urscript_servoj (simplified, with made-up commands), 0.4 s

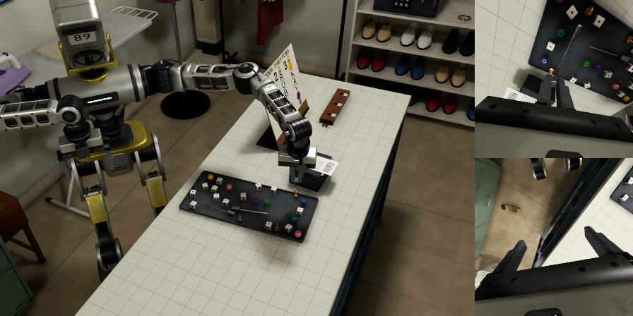R joints 117 29 -94 110 -65 90 -100, 357 -68 252, 0 0 -100, 0 100 0, 110. L joints 103 59 -112 55 -82 90 -34, 480 528 131, -10 6 -99, -48 -88 0, 11. Torso joints 394. Base. Camera 1442 44 1113, -73 22 -64, 32 95 -4
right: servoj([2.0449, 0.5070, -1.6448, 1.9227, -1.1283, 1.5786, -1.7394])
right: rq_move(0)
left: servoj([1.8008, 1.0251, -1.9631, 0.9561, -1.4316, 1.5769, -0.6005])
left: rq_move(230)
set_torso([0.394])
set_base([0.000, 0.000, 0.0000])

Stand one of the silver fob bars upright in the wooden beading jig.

right: servoj([2.0469, 0.5072, -1.6487, 1.9243, -1.1279, 1.5751, -1.7396])
left: servoj([1.7996, 1.0290, -1.9562, 0.9539, -1.4301, 1.5745, -0.6024])
left: rq_move(255)
set_torso([0.398])
set_base([0.000, 0.000, 0.0003])
